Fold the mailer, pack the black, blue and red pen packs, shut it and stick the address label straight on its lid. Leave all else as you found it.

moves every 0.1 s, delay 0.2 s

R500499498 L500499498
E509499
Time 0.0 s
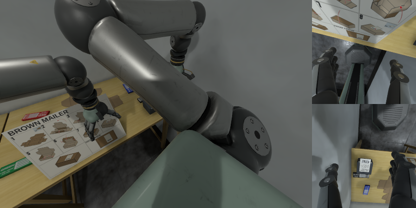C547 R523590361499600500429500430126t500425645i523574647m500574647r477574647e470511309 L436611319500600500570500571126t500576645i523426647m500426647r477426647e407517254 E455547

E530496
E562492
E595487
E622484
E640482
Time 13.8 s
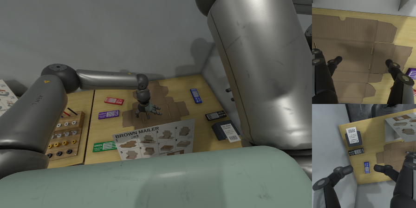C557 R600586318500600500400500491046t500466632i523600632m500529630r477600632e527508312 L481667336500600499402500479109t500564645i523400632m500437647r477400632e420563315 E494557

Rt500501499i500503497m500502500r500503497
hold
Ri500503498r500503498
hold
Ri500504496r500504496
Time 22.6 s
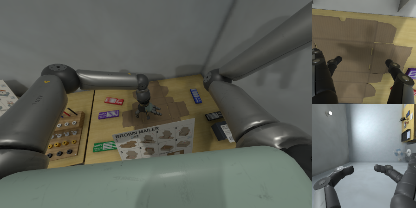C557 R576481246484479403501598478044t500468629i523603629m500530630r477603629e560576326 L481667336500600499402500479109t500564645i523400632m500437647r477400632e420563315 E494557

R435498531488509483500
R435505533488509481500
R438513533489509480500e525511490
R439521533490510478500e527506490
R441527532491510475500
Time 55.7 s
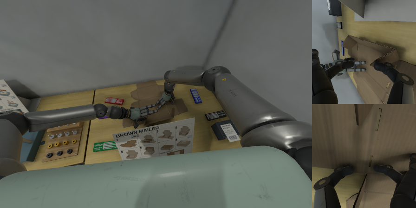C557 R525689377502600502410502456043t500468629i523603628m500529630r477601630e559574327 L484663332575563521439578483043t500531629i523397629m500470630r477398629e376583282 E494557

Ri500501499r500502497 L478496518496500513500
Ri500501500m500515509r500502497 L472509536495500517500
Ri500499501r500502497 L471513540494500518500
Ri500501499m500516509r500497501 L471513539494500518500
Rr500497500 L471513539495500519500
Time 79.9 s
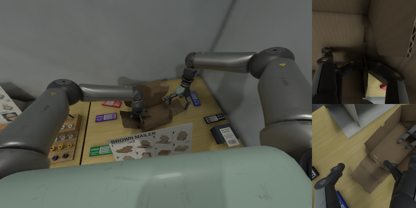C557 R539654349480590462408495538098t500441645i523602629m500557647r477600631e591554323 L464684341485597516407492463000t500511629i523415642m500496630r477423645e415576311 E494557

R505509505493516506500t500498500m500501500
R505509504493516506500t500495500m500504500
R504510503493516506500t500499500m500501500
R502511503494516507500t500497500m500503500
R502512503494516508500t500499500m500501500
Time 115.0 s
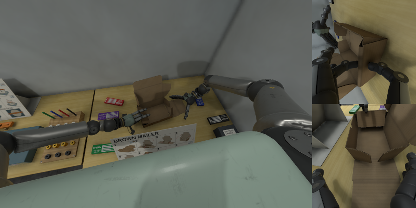C558 R541673350427560468459499591126t500399627i523598631m500599631r477598631e606580314 L471674329567560545444580478018t500518627i523422645m500482631r477422645e371586264 E488558

R497479496508485490500t500503503i500498501m500497502r500497502
R495482497508485492500t500503503i500496501m500495502r500495502
R494485498509484493500t500503503i500496502m500495503r500496502
R493489498509484494500t500505504i500495503m500496502r500496502
R492491498509484496500t500506504i500495504m500495503r500495504
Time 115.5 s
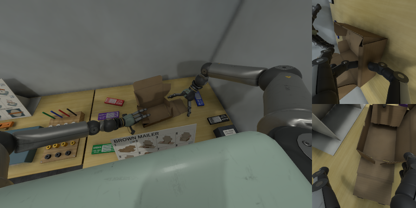C558 R541663348450578463437497578126t500406633i523593634m500594634r477593635e608567317 L472674328567559544444580478018t500518627i523422645m500482631r477422645e371586264 E488558

R491493499509484497500t500506504m500494504
R491494499509484497500t500506504i500496503r500496503
R490495499509484498500i500495504m500496503r500495504
R490496499509484499500t500505503i500495504m500496503r500495504
R490497499509484499500i500495503r500495503
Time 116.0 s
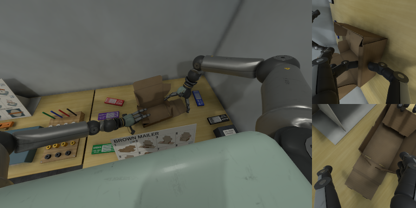C558 R538659347466587464418491557126t500413638i523587638m500587638r477587638e602562322 L472674328567559544444580478018t500518627i523422645m500482631r477422645e371586264 E488558

R491498500509484499500t500504503i500495503m500496503r500494503
R490498499510484499500t500503502i500496502m500496503r500496502e489492508
R490497499510484500500t500502501m500498501e491490506
R490497499509484500500t500511504i500492503m500494502r500493503
R490498500509484499500t500502501i500497502m500497502r500498501
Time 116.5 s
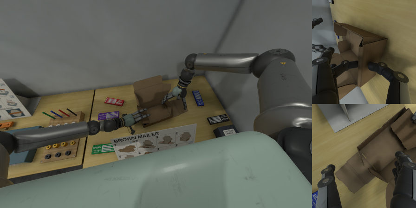C558 R532657348480594473404486524126t500419642i523580643m500581643r477580643e598558325 L472674328567559544444580478018t500518627i523422645m500482631r477422645e371586263 E488558

R490499500509484499500t500501501i500497502m500497502r500497502
R490498500509484499500t500499501i500498502m500498502r500497502
R490497499509484499500t500502501i500497501m500496502
R491497499510484500500t500506502i500496501
R491498499510484500500t500515505i500491502m500491503r500493502
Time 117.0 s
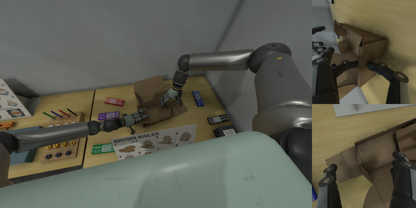C558 R527657348488598484401487491126t500422644i523575646m500577645r477575646e593555328 L472674328567559544444580478018t500518627i523422645m500482631r477422645e372587264 E488558

R492498499508485499500t500502500i500499500m500497501r500498500
R495499499505491499500t500502501i500498500m500496501r500497500
R498499500502497500500t500508502i500495501m500494501r500495501
Rt500497498i500502499m500501499r500502499
Rt500496498
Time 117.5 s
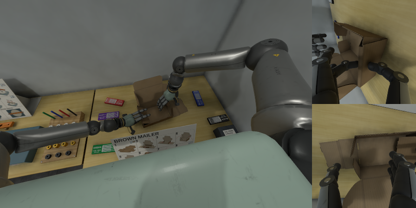C558 R522656349492600497407492463123t500430647i523569648m500570648r477570647e590553330 L472674328567559545444580478018t500518627i523422645m500482631r477422645e372587264 E488558

hold
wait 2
R501499499
hold
hold
R501500499
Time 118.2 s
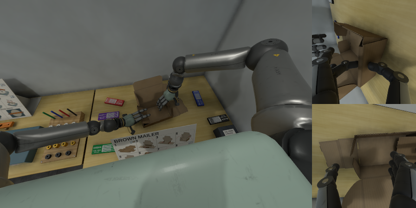C558 R522656349492600497407491463126t500427645i523571647m500571647r477571647e590553329 L472674328567559545444580478018t500518627i523422645m500482631r477422645e372587264 E488558

hold
Ri500502499m500501500r500502499
R500499499t500499500i500510497r500510496
Rt500498500i500520491m500502500r500521490
Rt500498500i500522488m500502500r500523488
Ri500519488r500518489
Ri500514490m500501500r500510493
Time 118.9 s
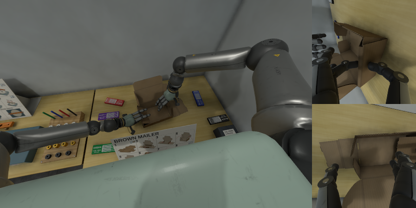C558 R522656349492600497407491463126t500426645i523581643m500572647r477581643e590553329 L472674328567559545444580478018t500518627i523422645m500482631r477422645e372587264 E488558

Rr500507494
Rr500505496
hold
R500500499t500502500i500501499m500498500
R499502498501500499500t500505502i500499501m500491503r500499501
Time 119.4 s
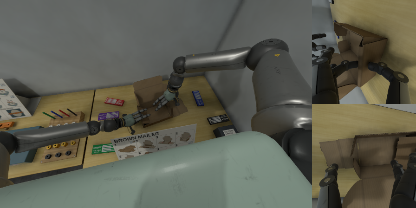C558 R522656349492600497407491463126t500425645i523602630m500574647r477601630e590553329 L472674328567559545444580478018t500518627i523422645m500482631r477422645e372587264 E488558

R499503497501500498500t500501500i500501500m500499500r500500501
R499503497501500498500t500503499m500498499
R499503497501500498500t500503499m500498499
R499503497501500498500t500503499m500497499
R498503497501501498500t500504500m500496500
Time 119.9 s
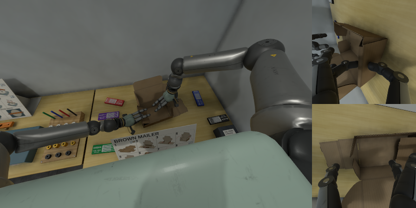C558 R522657348494600498407494463123t500429646i523602630m500569647r477602630e588554330 L472674328567559544444580478018t500518627i523422645m500482631r477422645e372587264 E488558

R498504497t500504500m500496500r500501499
R499504497501500498500t500504500m500496500
R499503497m500496500
R498504497500500498500t500503500m500496500
R498505497m500496500
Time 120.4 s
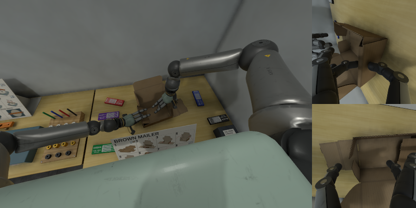C558 R521659347498600500407498464111t500434645i523601630m500563647r477601631e585555331 L472674328567559545444580478018t500518627i523422645m500482631r477422645e372587264 E488558

R497506497501500499500t500506500m500496500
R497507497t500503500m500496500
R496508497t500505500m500496500e493503502
R495509497t500507500m500496500e493503502
R495509498t500509500m500496500
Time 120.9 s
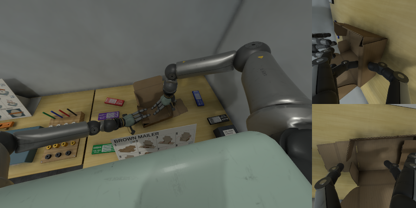C558 R519663346500600500407500464101t500439645i523601630m500558647r477601631e582557332 L472674328567559545444580478018t500518627i523422645m500482631r477422645e372587264 E488558

R496510497m500496500
R494512496t500508500m500496500
R491514496m500495500
R490516496t500507499m500495500
R490518494m500495500
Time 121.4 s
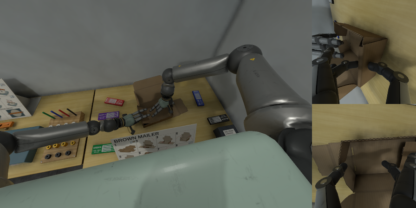C558 R516668344500600500407500464086t500448646i523601631m500552647r477601631e578560333 L472674328567559545444580478018t500518627i523422645m500482631r477422645e371587264 E488558

R490518495t500506495m500495500 L500504499501500498500
R490517495t500502498m500495498 L501508498502500494500
R491515496t500501498m500495497 L501509497502500494500
R492513496t500504495m500495494 L501508497501500497500t500497500m500513495r500501500
R492510496t500506492m500495493 Lt500497500m500517493
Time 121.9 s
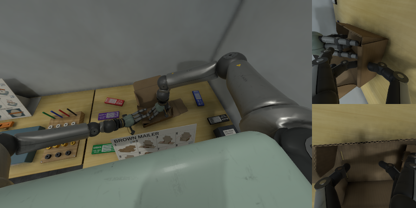C558 R511678342500600500407500464070t500456643i523601631m500544646r477601631e571567334 L472674329569556545447582480018t500517626i523422645m500481631r477422645e372588263 E488558

R491508495m500496493 Lt500496500m500519492
R489507495t500503495m500496493 L501503497t500497501m500517493
R487506494t500502497m500496494e480503502 L501497497500500499500t500498501
R484506493t500501498m500496494 L503494498500500498500
R483505492t500501497m500496496 L507494500t500498502m500513495
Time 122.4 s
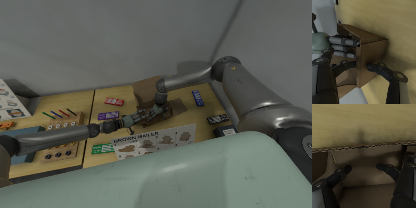C558 R506683341498600500407498464056t500462635i523600631m500536636r477601631e568570333 L471675329571554546449584481018t500515624i523422645m500480631r477423645e371589262 E488558

R484505492501501496500t500502497m500496498 L512494502t500498503i500497499m500508497r500497499
R484504491t500503497m500496500 L515495503501500497500t500498503i500493497m500506497r500493497
R482505491t500503498m500495500 Li500491495r500491496
R479505490t500503499 L515496503i500492495r500491496
R500500500500500500500t500501500i500511490m500503500r500511490 L499500500500500500500i500494496r500493496
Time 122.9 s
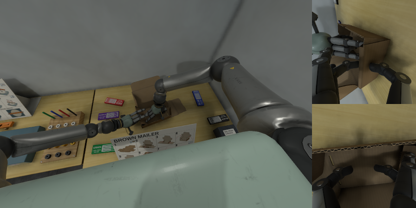C558 R503682340495600498407495463045t500467629i523595636m500529631r477596635e567570334 L470674328570554546449584480018t500521624i523418643m500484630r477418643e370588261 E488558

Ri500511490m500504500r500510491
R503502500i500513488r500509492 Li500497498r500497498
Ri500500499r500503497
Rr500503497
Ri500501499r500503497
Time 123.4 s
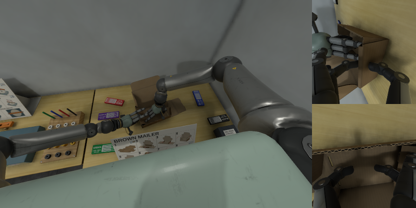C558 R503682340493600497407492463045t500468629i523600631m500530631r477601631e569570333 L469674328570555546448583480018t500519626i523410638m500483631r477409638e370587260 E488558

Ri500506495 Lm500507496r500499499
Ri500505495 L503496498499499501500i500499499
Ri500505495r500504496 L503492497498498504500i500498499
Ri500505495r500504496 L502492497498498506500t500498500
Ri500506494r500504495 L501497497498499507500t500496499i500498499m500504498r500499499
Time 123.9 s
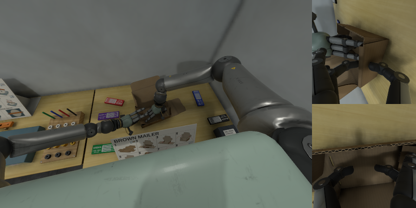C558 R503682340494600498407493463045t500468629i523598633m500531631r477602630e568570333 L469673327568557546447582478018t500520627i523409638m500483631r477408637e370587260 E488558

Ri500507494 L500503498498500505500t500496498m500501500
Ri500507493r500505495 L500507499499500503500t500496498m500501501
Ri500507493r500504495 L501511499499500502500t500497499
Ri500507493r500502498 L500513498499500502500m500504500
Ri500507492 L500511498i500501501m500508497r500501501
